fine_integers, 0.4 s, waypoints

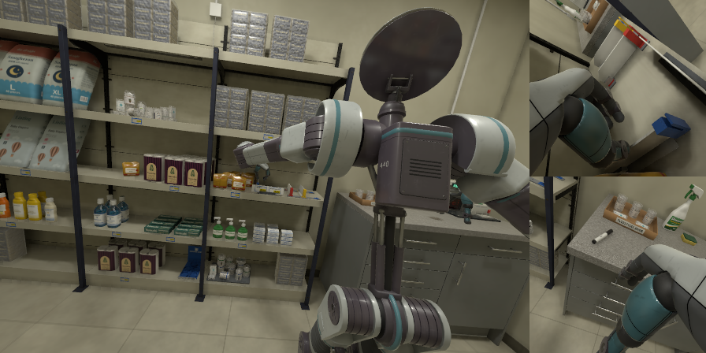R 333 -521 157, -4 14 -99, 100 2 -4, 119, tips 21 -14 152, 30 130 154, 6 130 155. L 906 452 91, 35 5 -94, -10 100 1, 31, tips 21 -32 153, 31 -84 155, 5 -83 154. Base. Camera -584 347 403, 98 5 -20, 8 -99 12
33342,-52100,15743,-21138,-21394,-1090,11900,2131,-1359,15191,2995,12961,15360,575,13028,15451,90589,45164,9132,-1289,27819,437,3095,2075,-3196,15262,3057,-8380,15465,546,-8282,15405,0,0,0

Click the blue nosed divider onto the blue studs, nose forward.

33369,-52091,15762,-20953,-21481,-1087,11900,2124,-1353,15192,2996,12954,15362,572,13022,15453,90292,46693,8879,-1287,27837,431,2962,2175,-3284,15363,3007,-8280,15465,549,-8295,15402,-9,5,9
